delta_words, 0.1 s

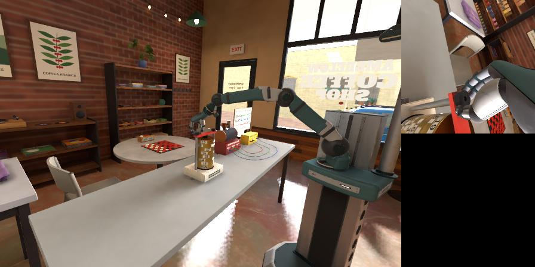R -12 242 1084, 1 97 23, -100 0 3, 23, tips 14 27 124, 22 67 125, 4 64 125. Base. Camera 550, 1 22 97, 100 -4 0

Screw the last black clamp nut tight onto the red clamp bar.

R up 1 away 1 tipnear 4 cw 5 close 15t504525492i499483495m500492497 B500500500
